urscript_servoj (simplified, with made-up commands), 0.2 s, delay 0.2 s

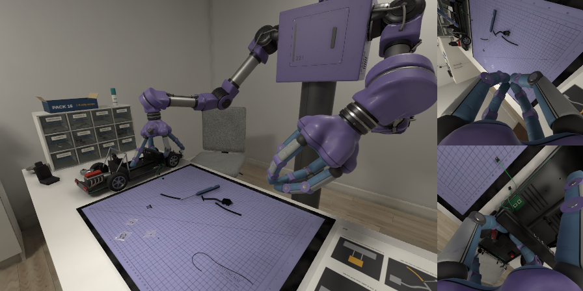R joints 22 31 74 75 -121 123, 585 -502 52, 1 8 -100, 2 -100 -8, 7, tips 0 -14 163, 137 0 165, -1 13 163, -137 0 165. L joints 27 4 83 82 -115 20, 680 119 171, 21 -64 -74, -83 28 -47, 8, tips 0 14 179, 13 0 179, 0 -14 178, -13 0 179. Camera 1080 288 390, -72 -62 -31, -65 76 -3
right: servoj([0.3841, 0.5384, 1.2868, 1.3026, -2.1108, 2.1391])
right: rq_move(246)
right: set_thumb([0.000, -0.014, 0.163])
right: set_index([0.137, 0.000, 0.165])
right: set_middle([-0.001, 0.013, 0.163])
right: set_ring([-0.137, 0.000, 0.165])
left: servoj([0.4794, 0.0688, 1.4471, 1.4283, -2.0134, 0.3405])
left: rq_move(245)
left: set_thumb([0.000, 0.014, 0.179])
left: set_index([0.013, 0.000, 0.179])
left: set_middle([0.000, -0.014, 0.178])
left: set_ring([-0.013, 0.000, 0.179])

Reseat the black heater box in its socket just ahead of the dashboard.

right: servoj([0.3852, 0.5520, 1.3149, 1.3394, -2.1490, 2.1756])
right: rq_move(245)
left: rq_move(244)
left: set_middle([0.000, -0.014, 0.179])
